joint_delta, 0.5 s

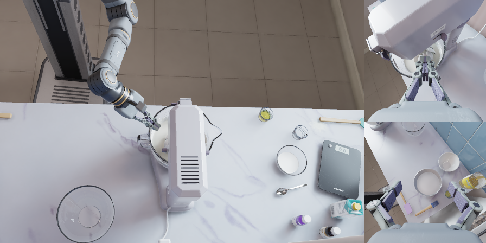R joints 41 22 73 56 -100 125, 633 -239 1142, 24 59 -77, 88 -47 -9, 106. L joints 8 25 103 -19 -93 -127, 510 483 1066, 25 69 -68, 86 -48 -17, 0. Torso joints 881. Camera 910 464 2082, -38 10 -92, -4 99 12

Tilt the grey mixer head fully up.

R502499496498501498500 L206602611336651746500
